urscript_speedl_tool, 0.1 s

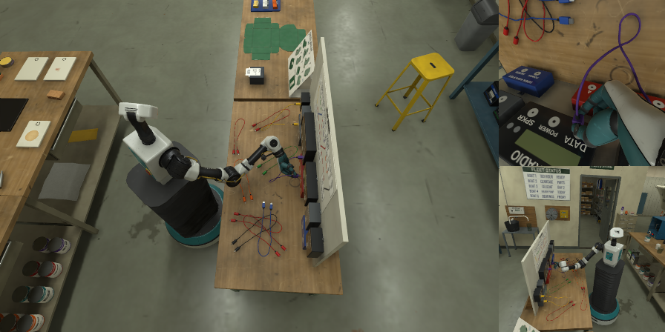R 187 1365 656, 73 1 -69, -11 99 -11, 4, tips 15 33 124, 16 58 125, 6 45 63, -10 43 56, -22 42 51. Base. Camera 1562, -4 88 47, 100 5 0

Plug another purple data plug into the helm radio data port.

speedl(in_tool([-0.002, 0.001, 0.006, 0.00, 0.00, 0.00]), a=5)
rq_move(255)
set_thumb([-0.005, -0.060, 0.030])
set_index([-0.010, 0.050, 0.035])
set_middle([0.000, 0.010, -0.009])
set_ring([0.000, 0.000, 0.000])
set_little([0.000, 0.000, 0.000])
set_base([0.000, 0.000, 0.00])
